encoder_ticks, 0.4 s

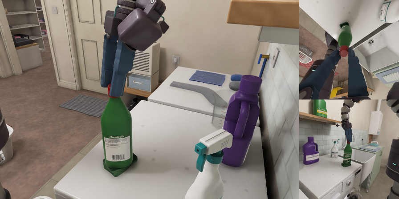R joints 36 16 -10 16 5 26 141, 495 -268 278, -24 -5 -97, 26 -97 -1, 34. Torso joints 385. Camera 399 -722 500, 34 81 -47, 93 -37 3
2459,2234,1936,2230,2102,2340,3653,34,385

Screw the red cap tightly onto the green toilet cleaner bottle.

2467,2239,1942,2227,2113,2344,3764,0,384
